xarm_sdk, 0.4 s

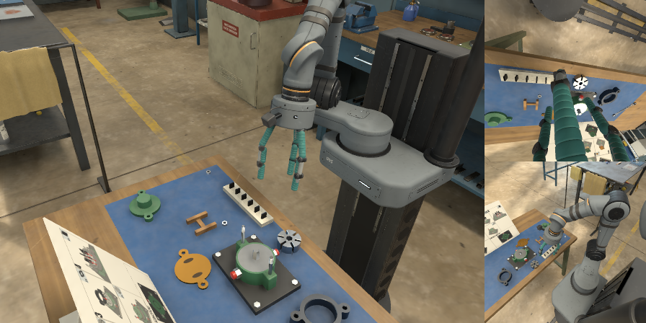R 362 7 998, 21 15 -97, -81 57 -9, 90. Base. Camera 863 566 1580, -46 -67 -59, -83 55 2
arm.set_servo_cartesian([362.1, 7.2, 997.6, -174.9, 14.3, -124.0])
arm.set_gripper_position(598)
base.move(0.0, 0.0, 0.0)

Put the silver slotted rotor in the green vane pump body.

arm.set_servo_cartesian([377.3, 83.7, 960.0, -171.1, 15.6, -110.1])
base.move(0.1, 0.2, 0.0)
